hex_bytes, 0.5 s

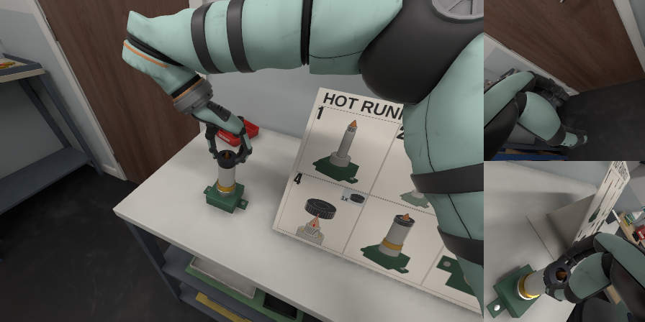R -12 236 283, 0 100 -3, 99 0 -12, 30, tips 12 18 105, 19 61 105, 4 62 105. L -426 171 222, 0 100 0, 23 0 -97, 51, tips 13 -7 105, 18 -71 106, 3 -71 105. Base. Head -14 24. Camera 373, 5 66 75, 100 -8 0

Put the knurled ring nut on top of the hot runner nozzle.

80D8057F38107FF98FCF68008008008008008008008008008048017FE8008008005EA800800800800800800800800800800800800800800
